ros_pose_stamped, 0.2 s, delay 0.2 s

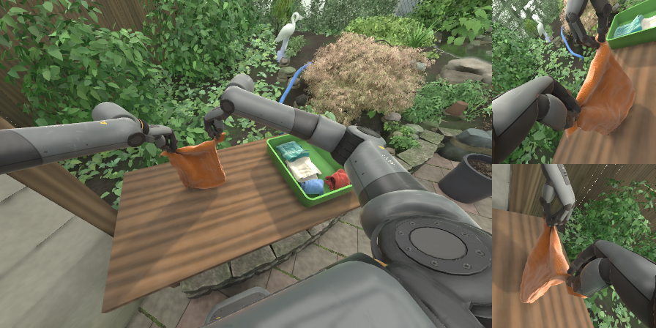R 662 -91 277, -1 0 -100, 71 70 -1, 1, tips 19 42 122, 25 60 124, 6 59 124, -13 54 121. L 665 93 250, 0 0 -100, -76 65 0, 0, tips 16 -48 120, 24 -55 124, 6 -59 124, -13 -53 121. Base. Camera 125 -27 681, 64 -23 -73, -33 -94 0
right_pose: {position: {x: 0.6622, y: -0.0911, z: 0.2768}, orientation: {x: -0.387, y: -0.922, z: 0.002, w: 0.005}}
right_gripper: {position: 0.0009}
right_thumb: {thumb_x: 0.0189, thumb_y: 0.0421, thumb_z: 0.1216}
right_index: {index_x: 0.0247, index_y: 0.0598, index_z: 0.1243}
right_middle: {middle_x: 0.0056, middle_y: 0.0592, middle_z: 0.1241}
right_ring: {ring_x: -0.0132, ring_y: 0.0542, ring_z: 0.1209}
left_pose: {position: {x: 0.6651, y: 0.0935, z: 0.2501}, orientation: {x: 0.421, y: -0.907, z: 0.001, w: 0.001}}
left_gripper: {position: 0.0000}
left_thumb: {thumb_x: 0.0163, thumb_y: -0.0481, thumb_z: 0.1196}
left_index: {index_x: 0.0242, index_y: -0.0551, index_z: 0.1237}
left_middle: {middle_x: 0.0056, middle_y: -0.0595, middle_z: 0.1244}
left_ring: {ring_x: -0.0131, ring_y: -0.0534, ring_z: 0.1210}
base: {forward: 0.0000, left: 0.0000, turn_left: 0.000}

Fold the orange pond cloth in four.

right_pose: {position: {x: 0.6827, y: -0.0913, z: 0.2578}, orientation: {x: -0.387, y: -0.922, z: 0.001, w: 0.004}}
right_gripper: {position: 0.0000}
right_thumb: {thumb_x: 0.0198, thumb_y: 0.0609, thumb_z: 0.1133}
right_index: {index_x: 0.0236, index_y: 0.0464, index_z: 0.1190}
right_middle: {middle_x: 0.0056, middle_y: 0.0527, middle_z: 0.1212}
right_ring: {ring_x: -0.0133, ring_y: 0.0545, ring_z: 0.1209}
left_pose: {position: {x: 0.6846, y: 0.0937, z: 0.2293}, orientation: {x: 0.421, y: -0.907, z: 0.002, w: -0.001}}
left_thumb: {thumb_x: 0.0194, thumb_y: -0.0608, thumb_z: 0.1137}
left_index: {index_x: 0.0233, index_y: -0.0450, index_z: 0.1193}
left_middle: {middle_x: 0.0056, middle_y: -0.0522, middle_z: 0.1212}
left_ring: {ring_x: -0.0133, ring_y: -0.0533, ring_z: 0.1209}
